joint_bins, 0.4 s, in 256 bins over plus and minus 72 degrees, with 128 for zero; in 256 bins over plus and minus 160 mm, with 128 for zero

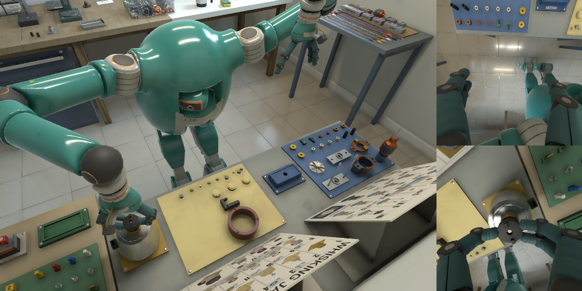R joints 109 91 -78 105 -78 87 -25, 487 -346 110, -1 0 -100, -43 -90 1, 31, tips 0 -24 129, 12 23 130, -12 24 130. L joints 109 116 -38 135 -43 108 -32, 259 313 274, 0 0 -100, 0 -100 0, 126, tips 0 75 145, 12 -74 147, -12 -74 147. Torso joints 390. Base. Camera 849 -295 709, -61 32 -72, 46 89 1

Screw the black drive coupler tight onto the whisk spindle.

131 128 125 128 128 127 213 32 128 128 128 128 128 128 128 128 128 128 128 128 128 128 128 128 255 128 128 128 128 128 128 128 128 128 128 128 128 128
